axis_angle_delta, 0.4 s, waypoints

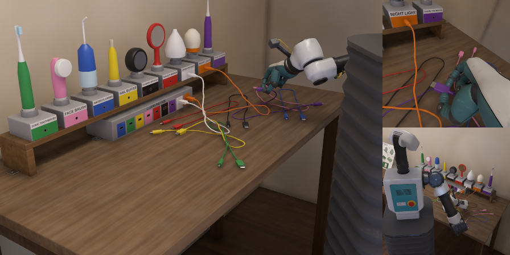R 273 -434 58, 48 -8 -87, -5 -100 7, 5, tips 19 33 107, 18 60 108, 7 45 63, -10 43 55, -22 42 51. Base. Camera 614 1021 533, -7 -92 -38, -100 8 -1

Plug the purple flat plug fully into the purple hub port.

position: -6.1 -1.7 -0.6; rotation: 0.35 0.33 -0.88 7.3; gripper: 0.0; thumb: 0.0 1.9 -1.2; index: 0.4 -1.9 -1.3; middle: 0.0 0.0 0.0; ring: 0.0 0.0 0.0; little: 0.0 0.0 0.0
base: 0.0 0.0 0.0
